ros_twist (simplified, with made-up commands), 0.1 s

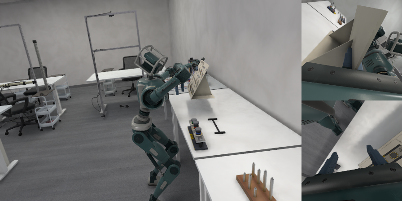R 263 -31 217, 1 1 -100, 53 85 1, 80. L 448 286 322, -9 -99 -13, -86 2 51, 3. Base. Camera 219 -1758 747, -11 94 -32, 99 8 -11

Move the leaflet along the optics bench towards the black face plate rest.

right_twist: {linear: {x: 0.000, y: 0.000, z: 0.000}, angular: {x: 0.00, y: 0.00, z: 0.00}}
right_gripper: {position: 0.080}
left_twist: {linear: {x: 0.000, y: 0.000, z: 0.000}, angular: {x: 0.00, y: 0.00, z: 0.00}}
left_gripper: {position: 0.000}
cmd_vel: {linear: {x: 0.061, y: -0.174}, angular: {z: -0.17}}
